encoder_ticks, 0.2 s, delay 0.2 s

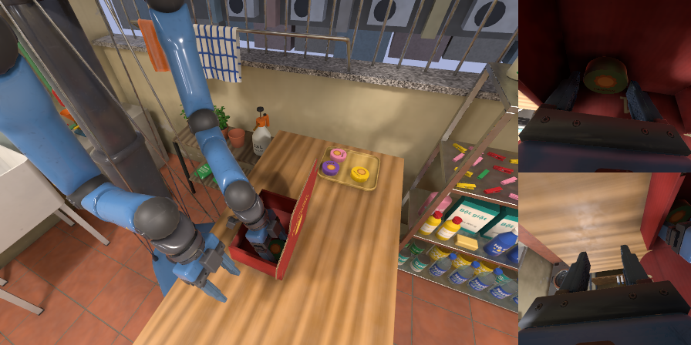R joints 6 -11 125 3 -85 -6, 463 -247 1035, 50 0 -87, 0 100 0, 50. L joints -41 15 77 -18 -73 43, 522 -78 933, 45 0 -89, 0 100 0, 76. Torso joints 830. Base. Camera 631 -379 1574, -32 63 -71, 91 41 -5
2121,1927,3472,2083,1083,1983,50,1584,2221,2929,1842,1222,2537,76,830,0,0,2048

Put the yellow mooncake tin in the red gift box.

2120,1927,3472,2082,1082,1985,50,1622,2242,3067,1932,993,2453,76,830,0,0,2048
